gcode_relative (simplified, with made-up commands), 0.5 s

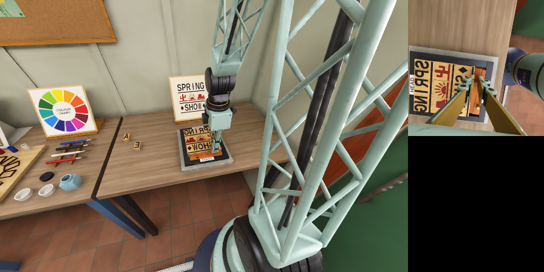R 434 -108 68, 0 0 -100, -95 30 0, 11. Base. Head -29 43. Camera 52 169 584, 64 -36 -68, -49 -87 0

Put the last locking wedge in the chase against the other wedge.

G91 G1 X0.1 Y1.7 Z-1.0 A0.0 B0.2 C0.0 S24.6
